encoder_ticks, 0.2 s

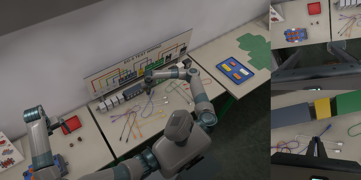R joints 79 36 -88 92 81 -86 76, 645 -204 92, 0 -1 -100, -34 -94 1, 10. L joints 0 125 18 91 126 -104 11, 429 552 542, 0 0 -100, 0 -100 0, 128. Torso joints 786. Base. Camera -135 354 1513, 50 -28 -82, -53 -85 -4
2949,2458,1043,3097,2968,1070,2918,10,2047,3468,2248,3082,3484,869,2174,128,786,0,0,2048

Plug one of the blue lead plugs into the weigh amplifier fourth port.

2941,2374,1038,3021,2959,1084,2779,0,2048,3468,2248,3083,3485,868,2174,128,786,0,0,2048
